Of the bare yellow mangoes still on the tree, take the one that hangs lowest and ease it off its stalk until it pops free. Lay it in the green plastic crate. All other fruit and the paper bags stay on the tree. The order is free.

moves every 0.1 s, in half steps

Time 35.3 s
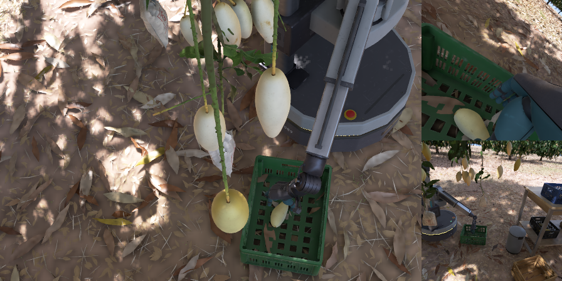C560 R528959440512599491409514538073t515504621i522591622m504591623r488592620l472591603e557896457

R500416500
R500428500
R500438500
R500456500
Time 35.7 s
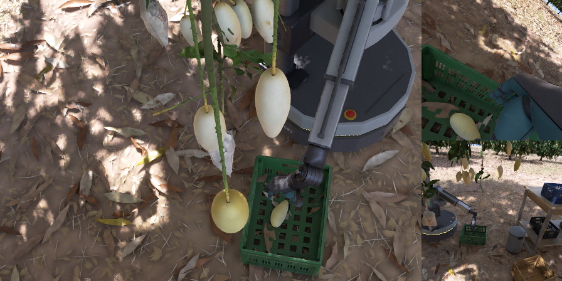C560 R528945440512599491409514538073t515504621i522591622m504591623r488592620l472591603e557881458

R500480500
hold
hold
hold
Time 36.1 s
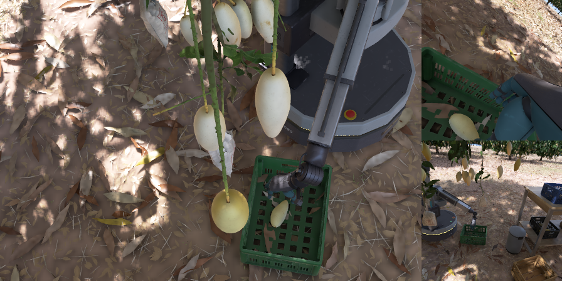C560 R527943440512599491409514538073t515504621i522591622m504591623r488592620l472591603e557879458

hold
hold
R502500499
hold
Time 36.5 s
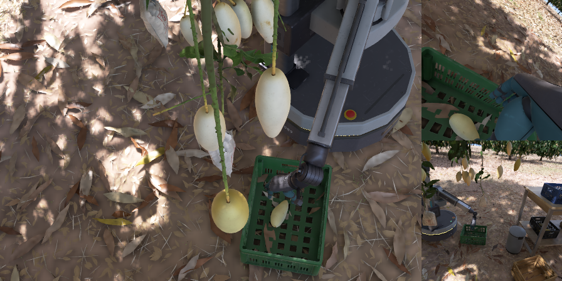C560 R528944440512599491409514538073t515504621i522591622m504591623r488592620l472591603e557879458

hold
R500500500
hold
hold
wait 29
done
